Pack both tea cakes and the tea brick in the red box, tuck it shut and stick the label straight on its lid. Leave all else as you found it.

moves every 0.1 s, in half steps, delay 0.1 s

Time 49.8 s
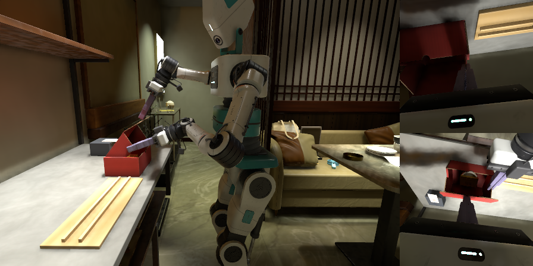C512 R436539496449586501499500400000e460481570 L428566470406535500500501400002e521546401

R497560501e497528503
R491550501 L500496500500500500514
L500496500
R501504503
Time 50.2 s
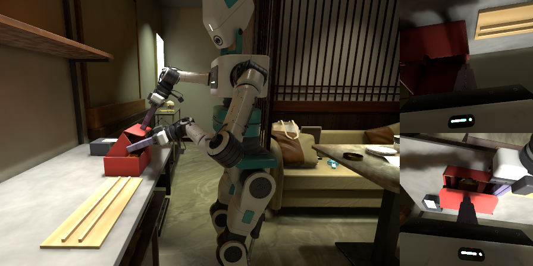C512 R437551496449586500499500400000e460487570 L428566470407536501500501400002e520546401

R508482503
R508470501
R504480501
R502494501
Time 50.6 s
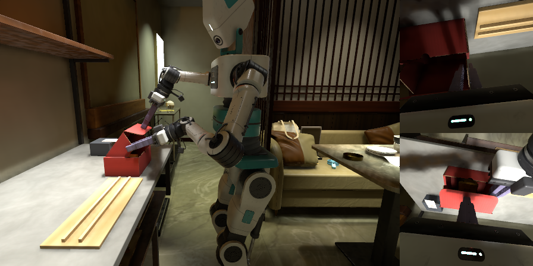C512 R438548496450586501499500400000e460485570 L428565470406535501500501400016e520546401

hold
hold
hold
hold
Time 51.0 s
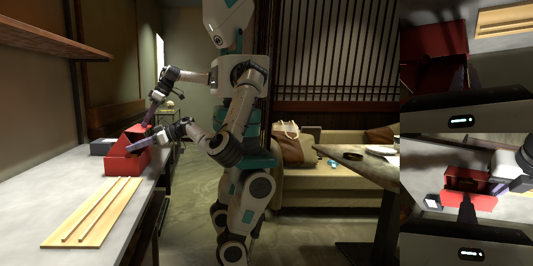C512 R438547496450586500499500400000e460485570 L428565470407536501500501400016e520546401

L529488501
L556478497501500498494e518492485
L552478483504502493500
L528484465509504486494
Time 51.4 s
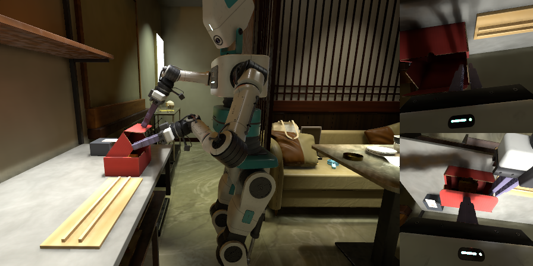C512 R438547496450586500499500400000e460485570 L435562470407537501499502400016e522545399

L502490454512508477500
L482492454516510472497
L462490468518510470500
L447488487519510468497
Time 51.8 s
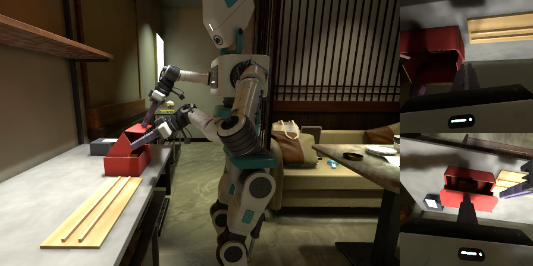C512 R438547496450586501499500400000e460485570 L433560460417554513494514401010e525528385

L441486499519510468497
L440484503519510468500
L439484505519510468497
L439484507519510468500
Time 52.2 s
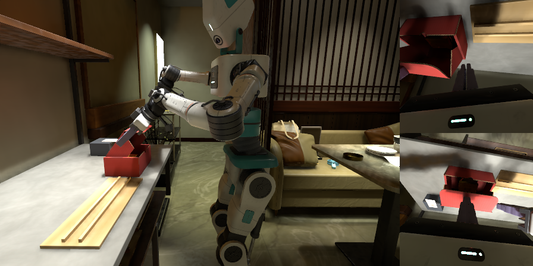C512 R438547496450587501499500400000e460485570 L421557459431568525493528404000e518522385

L445488513519510468500
L451492522519510468500
L461500540518510470500e434492546
L472510560518510472500e436496553
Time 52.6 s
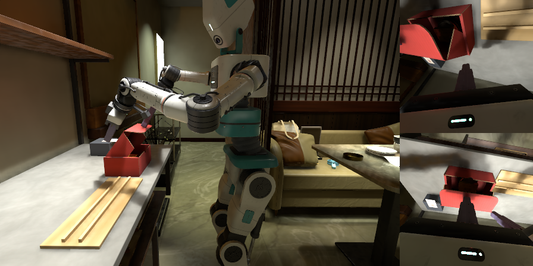C512 R438547496450587501499500400000e460485570 L409554463451577540494543410000e504519392

L484520581517510474500
L493528592515508475500
R500504500 L501530580511506478500
R500506500 L508526559509504486500
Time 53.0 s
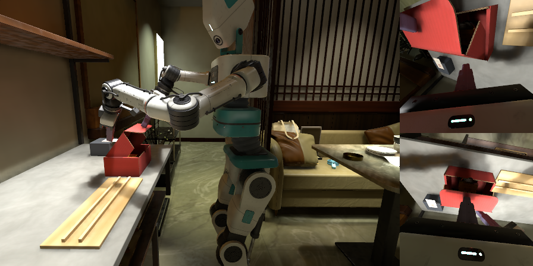C512 R438547496450587500499500400000e460485570 L406559483472579554498556417000e488521408

R500510500 L515524530504502493500
R502514501 L518520508
R500520500 L513512498
R496526501 L509508499
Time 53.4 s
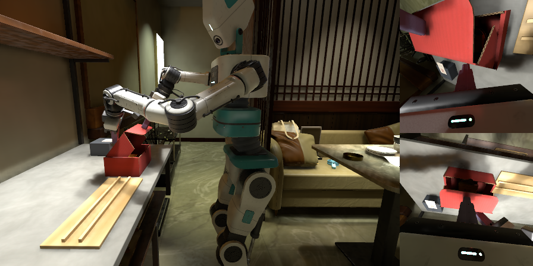C512 R439549496450587501499500400000e460486570 L409563487474579556499557418000e488523410

R492530499 L507508498
R489530501 L507508498
R487530500 L507508498
R485530501 L507508498
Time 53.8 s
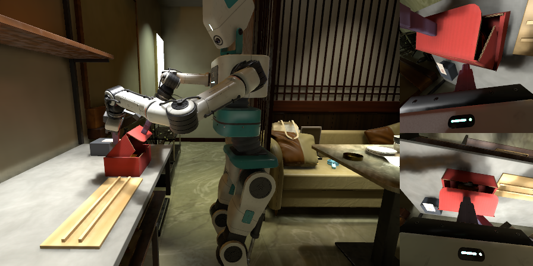C512 R437556496450587500499500400000e459490570 L410563487474579556498558418000e489524409

R485530501 L509510499
R489530501 L509512499
R496530501 L511514499
R502530501 L511518499
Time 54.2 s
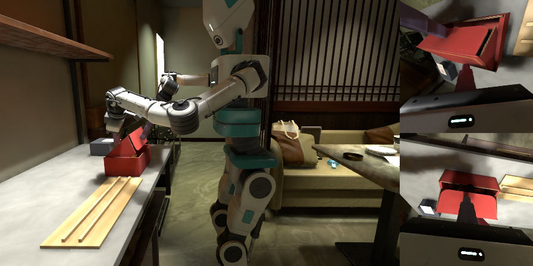C512 R436562496450587500499500400000e459493570 L410564487473578556498558418000e490524409

R506528500e500506494 L513522498
R509526499e500508494 L513524498e506504496
R509526499e501514498 L511526499
R508522501e501514496 L509526499
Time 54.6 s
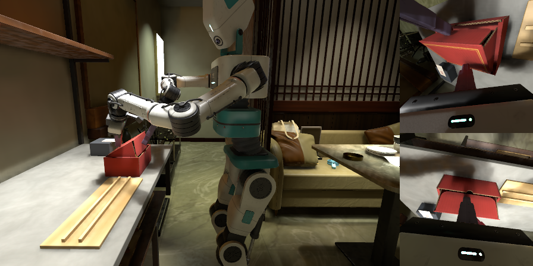C512 R438568496450587501499500400000e459496569 L412566487474578556498558418000e491525408

R504514499e500506500 L507522498
R496504499
hold
hold
R506490500 L503514499
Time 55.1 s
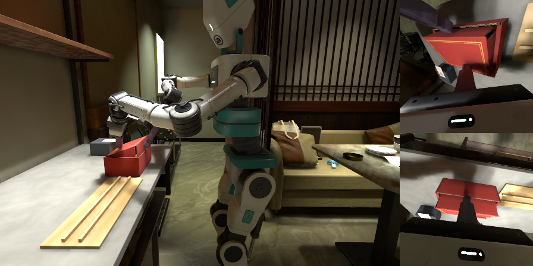C512 R440570496450587500499500400000e460498568 L413568487474579556498558418000e492525407

R520478502 L503516499
R521474513504492506500 L503516499
R515474526510484509500 L503516499
R504474537515478513500 L501518498
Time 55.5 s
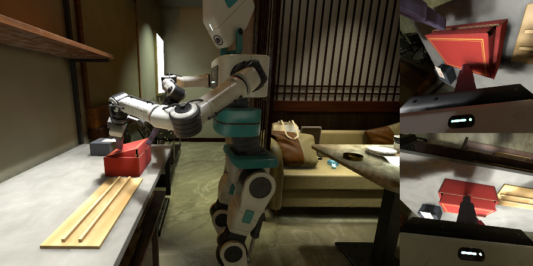C512 R443567497449586500502501400000e459496569 L413569487474579556499558418000e492526407

R498476546518474516500 L501518498
R491484547518472516500 L500516500
R484490549518472516500e504468537 L500514500
R479494550517472518500 L498512499
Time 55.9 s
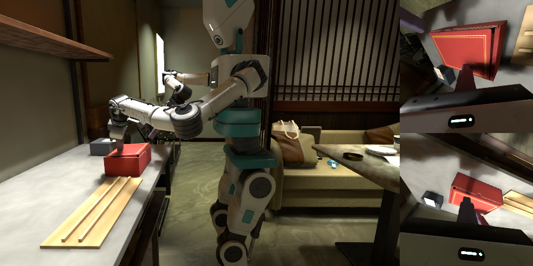C512 R443562506439579499520514403000e459490576 L413571487475579556499558418000e492527407

R477496551517472518500 L498514499
R472500552518472516500 L498514499
R468500553520472517500 L498512499
R465500549518472516500
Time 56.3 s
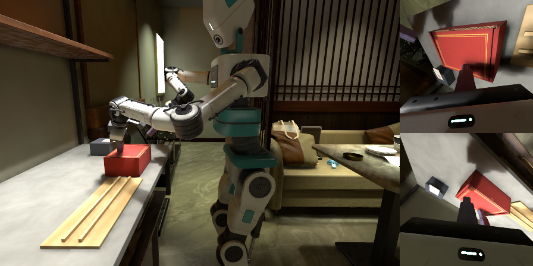C512 R438561518429570494537530412000e461485587 L413573487475579556499558418000e493527408

R464502545518472516500e520482555
R465504543517472518500e522488556
R463504541517472518522e527510566 L498508499
R465504537518472516500e534530576 L499502502496500499500
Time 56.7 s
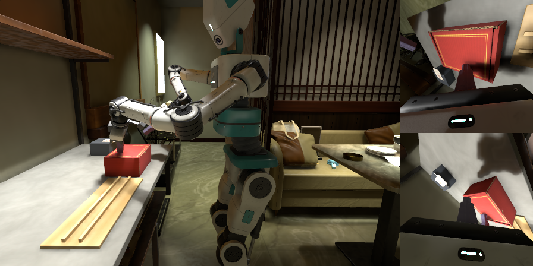C512 R429561529421560486551549429000e467482603 L413573487475579556499558418000e492527408

R463504534518472516500e540536576 L499496504492500497500
R464504532517472518500e544532576 L499488508492502497500
R465506530517472518500e547534568 L499482508492502497500
R465506530517472518500e550534565 L499476508490502499500
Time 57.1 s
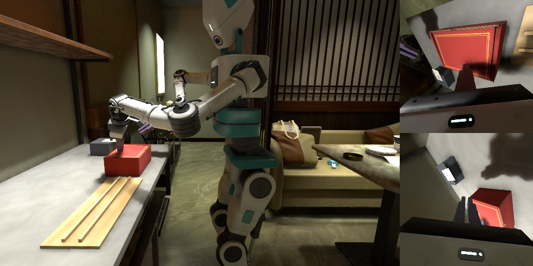C512 R422562535419553477556563446019e474488616 L413572488476581553499554416000e490526409

R465504530517472518500e554528558 L501478509490502499500e489488509
R467504531517470518500 L501478509491500497500e480482515
R467504529517470518500 L499478508491500495500
R467504529517472518500 L499476508491502497500
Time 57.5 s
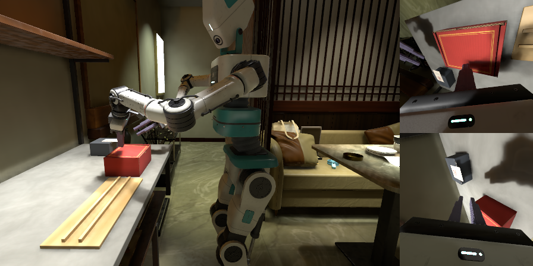C512 R415563542418546466556577469022e485493628 L414567490478585547499548412000e486522412

R467506529517472518500 L502478507491502497500
R469506530516472516500 L501478509491502497500
R467506529516472516500 L499478508492502497500
R468508527517470518500 L500480506492502497500
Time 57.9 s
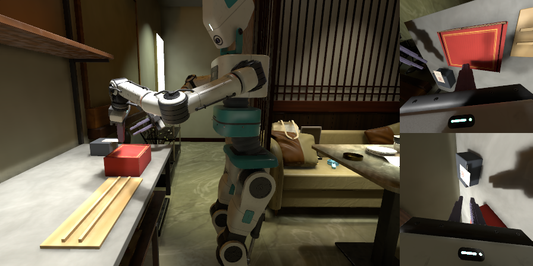C512 R407564549421540453549587491022e492494634 L414562491481589541499542409000e482517416

R471512524517472518500 L501486504494502498500
R477514520513478513500 L501492504496500499500
R483512513510484509500e513530504
R485510514510488509500e503518499 L500498500
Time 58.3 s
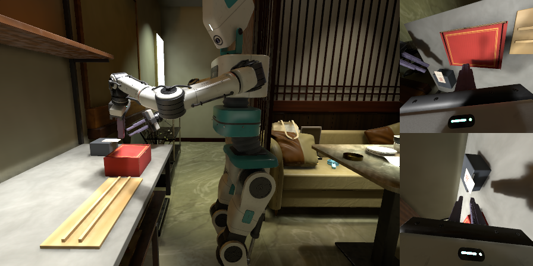C512 R401567554427537442538592510022e496501636 L414558493483591538499538408000e480514419

R484510511508488509500
R484512511508486509500
R483514513509484511500
R487512508508486509500
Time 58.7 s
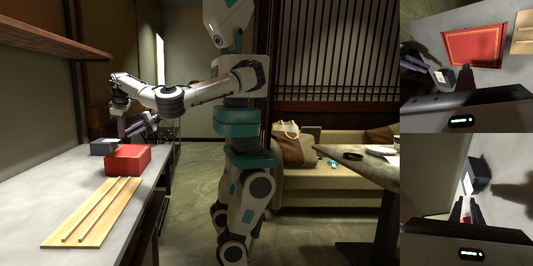C512 R397569557430536438531593520022e495503635 L414558493483591537499538407000e480514419

R494508504
R497502501502498501500
hold
hold
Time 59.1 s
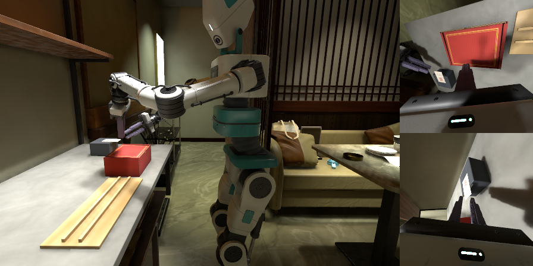C512 R395571558433536435525593525022e491500633 L414558493483591537499538407000e480514419

R501502498498500499500
R496506494490500505500e499528496
R490514491481502513500
R487518487473502516500
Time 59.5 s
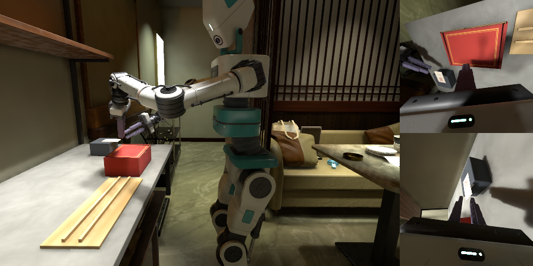C512 R395571558433533434524595522022e491502632 L414558493483591537499538407000e480514419

R484516484471502518500
R481514481476502515500
R478510478486502510500
R474506477494500504500
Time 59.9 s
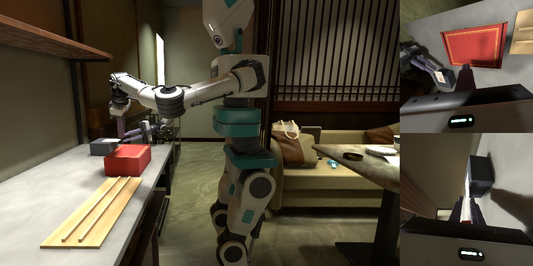C512 R392575554429511430513599503022e487515626 L414558493483591537499538407000e480514419

R474504477497500501493
R484502484
R494502494
R498500499
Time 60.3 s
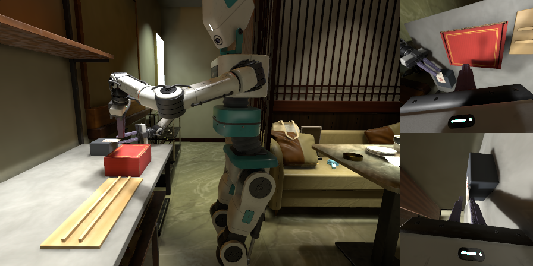C512 R387576550429507430510599499022e483519620 L414558493483591537499538407000e480514419

R500500500500500500494
R500500500
R500500500500500500497
hold
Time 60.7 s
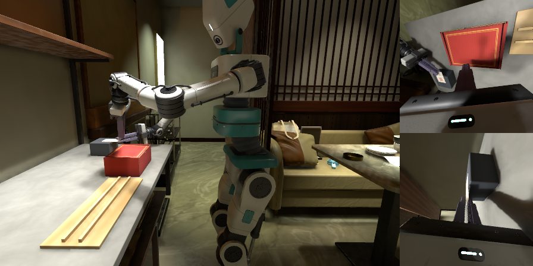C512 R386576550429507430510599500008e483519620 L414558493483591537499538407000e480514419

hold
R504492499
R509482497
R515466492501500498500
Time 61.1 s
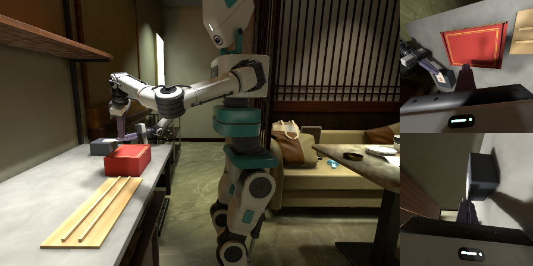C512 R386576550429507430510599500001e483518620 L414558493483591537499538407000e480514419

R516452489501500498500
R522452478501500498500
R529458463499500497500
R539472446
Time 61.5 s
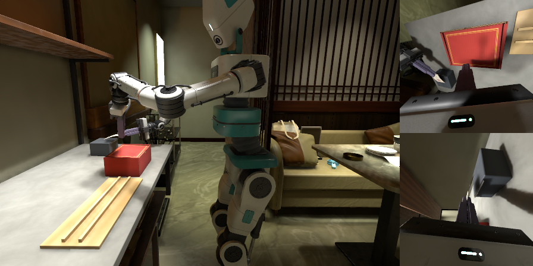C512 R391567547429508430512599500000e487513626 L414558493483591538499538407000e480514419

R550488430501498498500e511508506
R556496421501500498500e505518497
R559500416499500497500e499526489
R561502413e493526483
